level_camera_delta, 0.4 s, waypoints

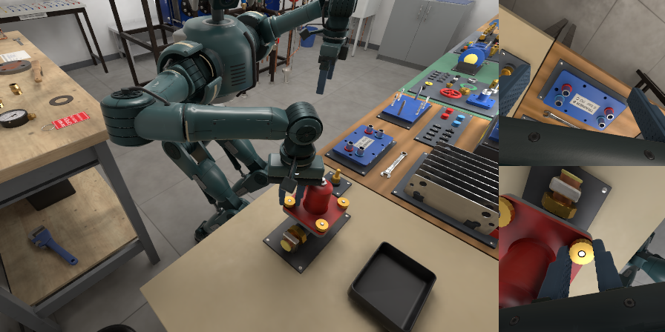R 99 456 390, 1 100 0, -100 1 7, 25. L 238 333 760, 0 100 0, 43 0 90, 110. Base. Camera 1354, 1 67 74, 100 -1 0

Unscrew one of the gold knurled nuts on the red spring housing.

R500500500499387500475 L500500500
